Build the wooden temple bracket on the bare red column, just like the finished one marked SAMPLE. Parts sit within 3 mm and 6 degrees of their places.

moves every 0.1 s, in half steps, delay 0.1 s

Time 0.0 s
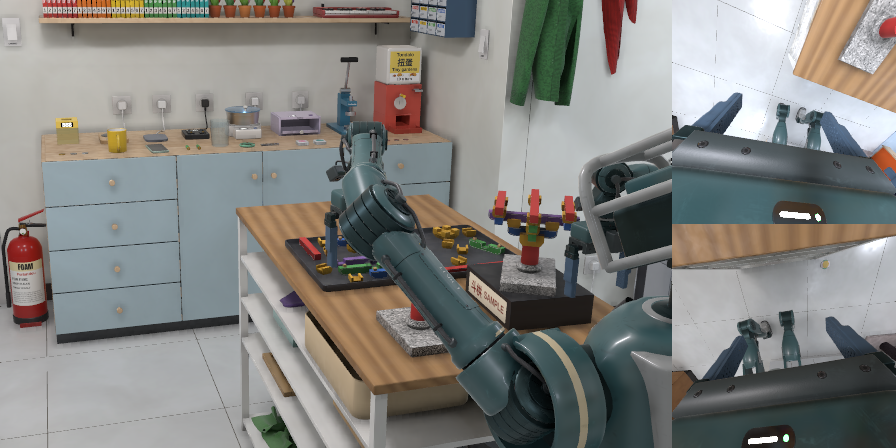C517 R620638610500600500590500543110e695596606 L514624605500600500591500542110e515583531

hold
R500496500 L500496500
R500486500e500486500 L500486500e500486500
R500474500e500472500 L500472500e500470500
R500462500e500462500 L500460500e500462500
R500452500e498458499 L500452500e502460501
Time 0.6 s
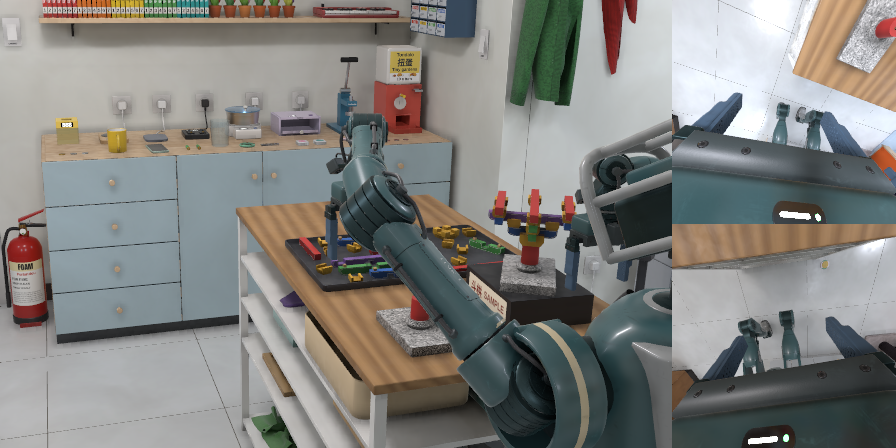C517 R620634610500600500590500543110e695593606 L514620605500600499591500542110e516580531

R500452500e498458499 L500454500e502458501
R500456500e500458500 L500456500e502458501
R500458500e500458500 L500458500e500460500
R500460500e500460500 L500460500e500460500
R500462500e500460500 L500462500e500460500
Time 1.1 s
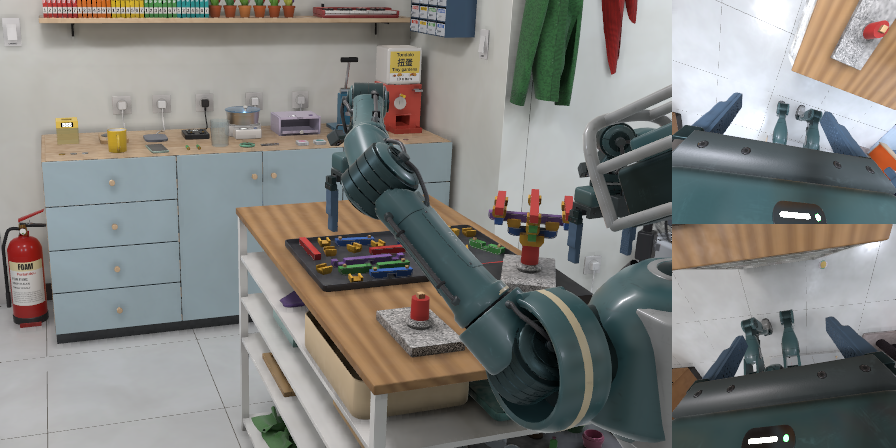C517 R620621611500600500590500543110e695581606 L514607605500600500591500542110e516568531

R500462500e500460500 L500462500e500460500
R500462500e500462500 L500462500e498462499
R500462500e500462500 L500462500e500462500
R500462500e500462500 L500462500e500462500
R500462500e500462500 L500462500e500460500
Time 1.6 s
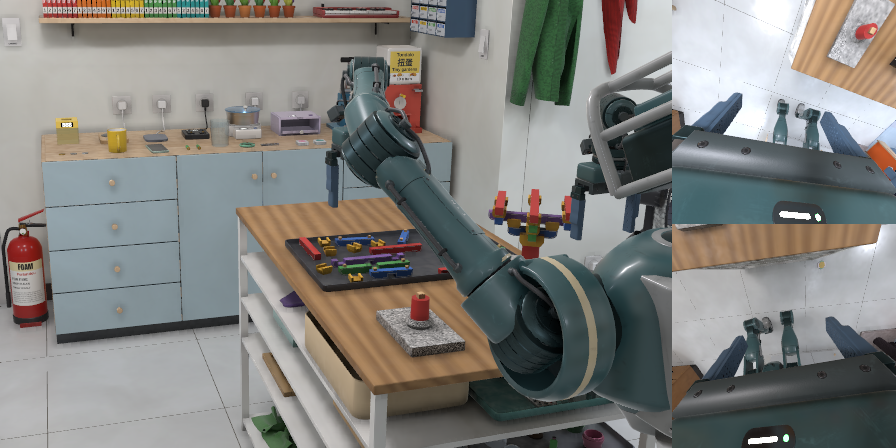C517 R620610610500600500590500543110e695570606 L514596605500600499591500542110e516557531

R500464500e500462500 L500464500e498460499
R500472500e502464501 L500472500e497462498
R500484500e502476501 L500484500e497476498
hold
hold
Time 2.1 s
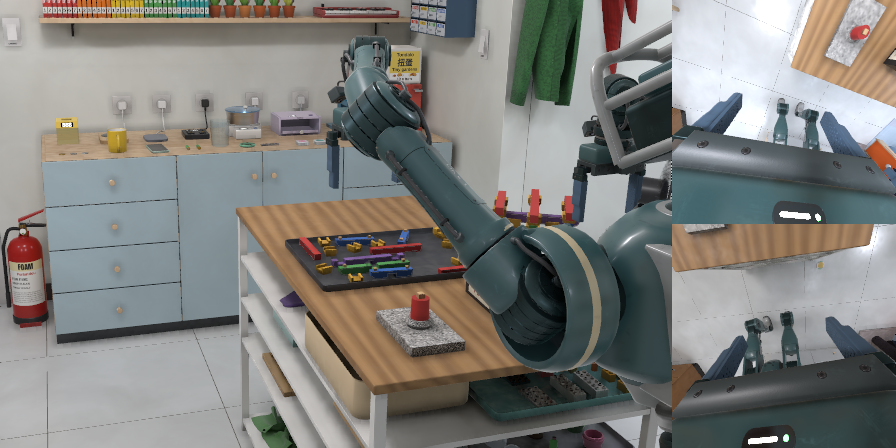C517 R620603610500600500591500543110e695561606 L514589605500600500591500542110e515548531

hold
hold
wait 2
B500501499
B500503498
B500504497
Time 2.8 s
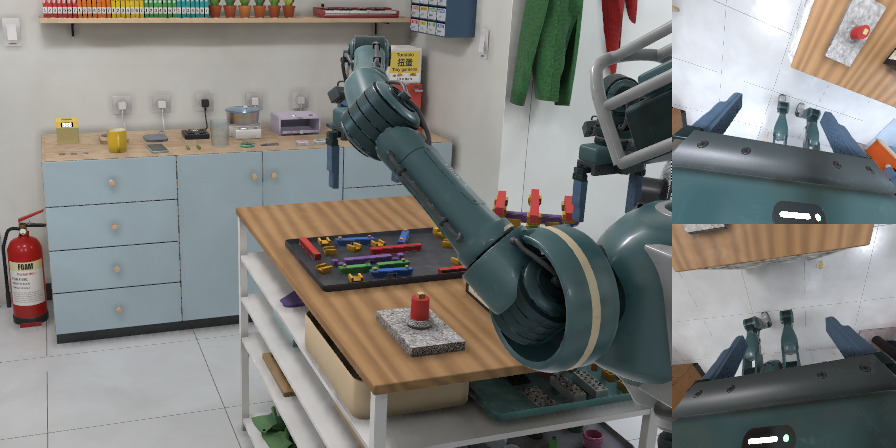C517 R620603610499600500591500542110e695561606 L514589605500600499591500542110e515548531

B500505495
B500506494
B500507493
B500509492
B501510491
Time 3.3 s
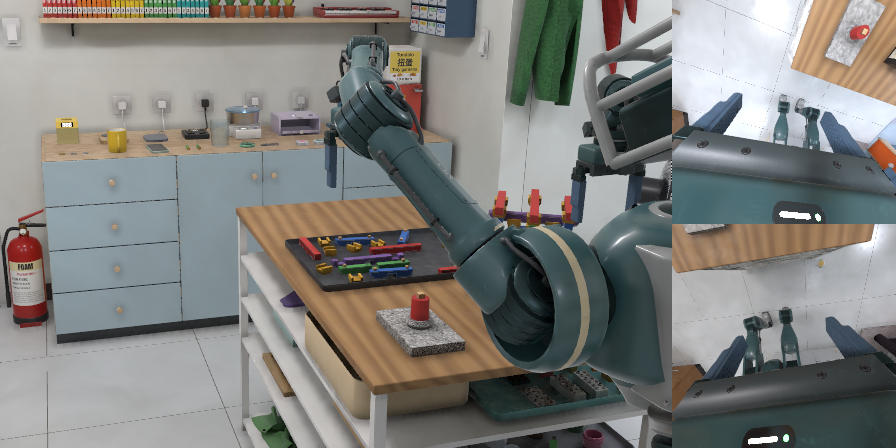C517 R619603609500600500591500540110e694561603 L513589606500600499592500540110e513548532

B501511490
B500512489
L500500500 B500514488
B500515487
B501516486
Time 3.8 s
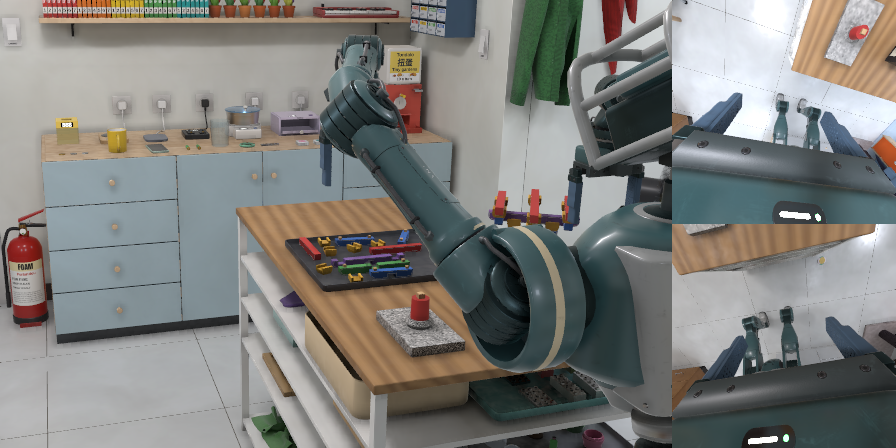C517 R617603606499600500593500536110e692561598 L511589607500600500593500536110e508548534

B501517485
B500518484
B500519483
B501520482
B501522480
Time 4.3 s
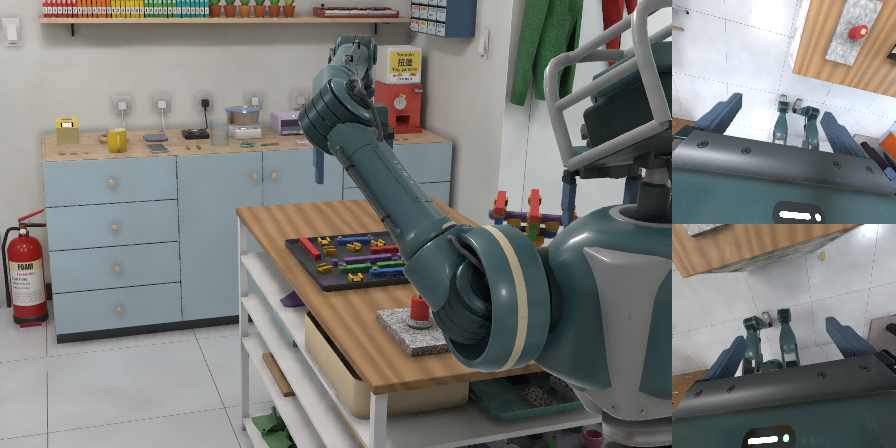C517 R614603602500600500595500531110e688561590 L508589610500600500595500530110e501548537

B501523479
B501524479
B501524478
B501525477
B501526476
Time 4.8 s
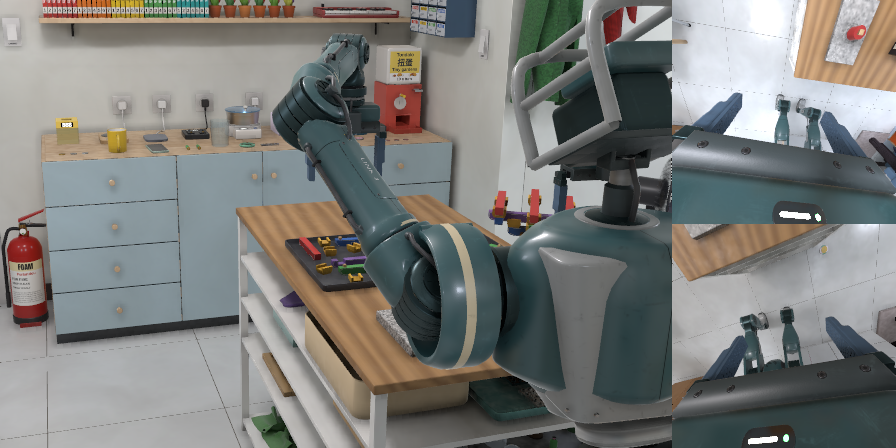C517 R610603598500600500597500523110e683561579 L505589615500600499597500522110e492548542

B501528476
B501529475
B501529474
B501530473
B501531472
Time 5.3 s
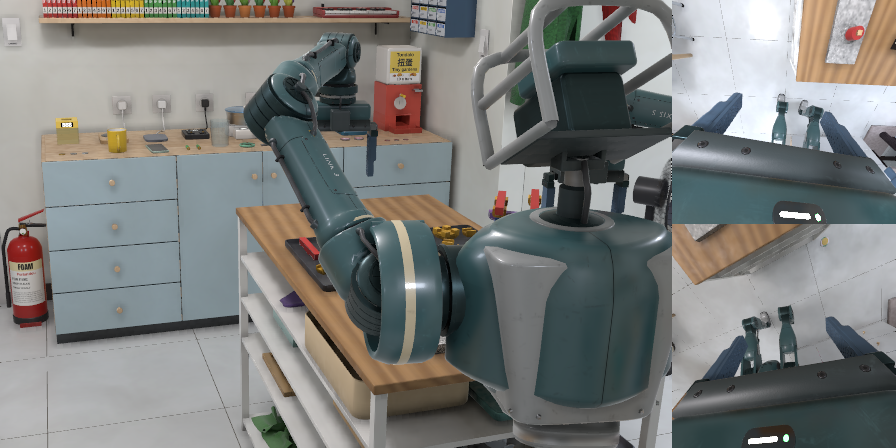C517 R604603593500600500599500513110e675561568 L501589620500600499599500513110e481548548

B501532471
B502532471
B502533470
B502534469
B501535469
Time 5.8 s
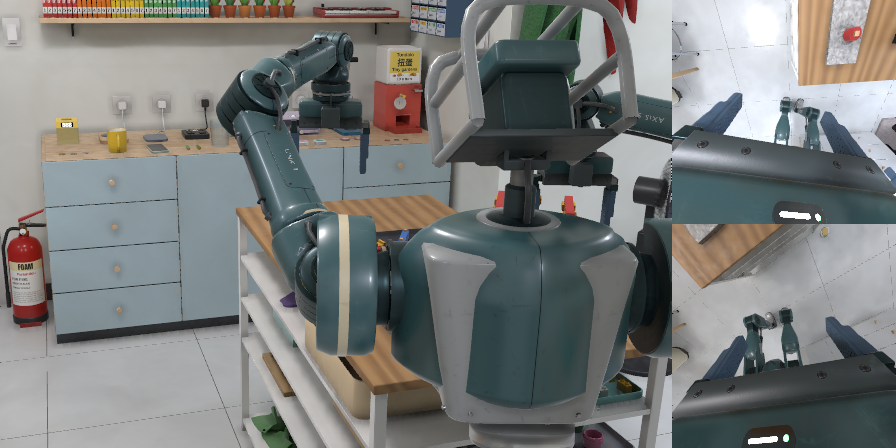C517 R597603588500600500600500502110e665561555 L498589627500600499600500501110e470548558

B501535469
B502536468
B502537467
B502537467
B502537466
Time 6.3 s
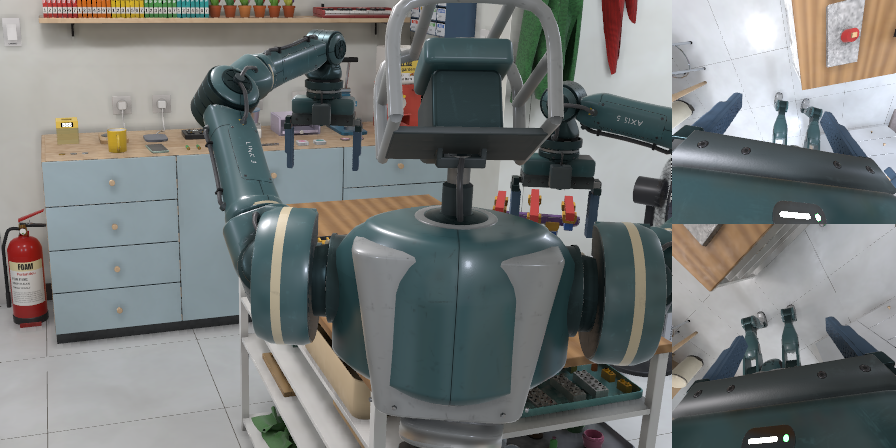C517 R588603584500600500599500489110e651561542 L495589634500600499599500489110e459548569

B502538466
B501538466
B501539465
B502539465
B502539465
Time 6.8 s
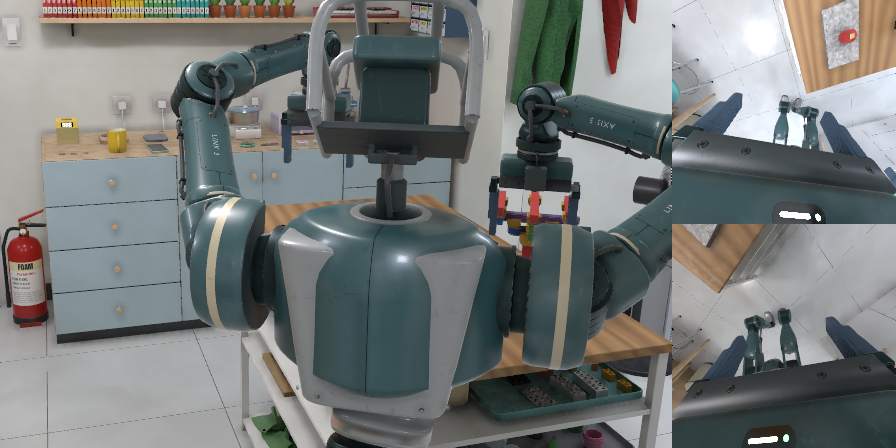C517 R579603579500600501597500476110e636561530 L493589642500600500597500476110e449548583

B502540464
B502540464
B502540464
B502540464
B502541464
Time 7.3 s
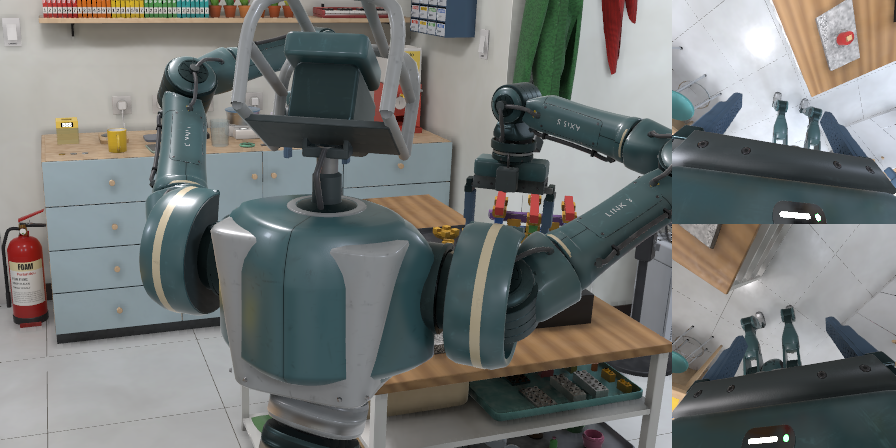C517 R568603577500600501593500463110e618561520 L492589651500600500593500462110e440548598

B502541464
B502540463
B502540463
B502541464
B502541464
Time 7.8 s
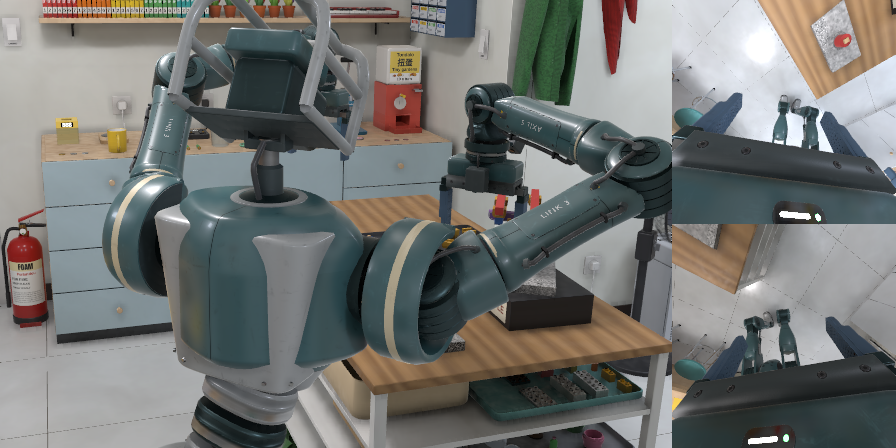C517 R558603576500600501586500450110e599561513 L492589660499600500586500449110e433548615

B502540464
B502540464
B502540464
B502539464
B502539465
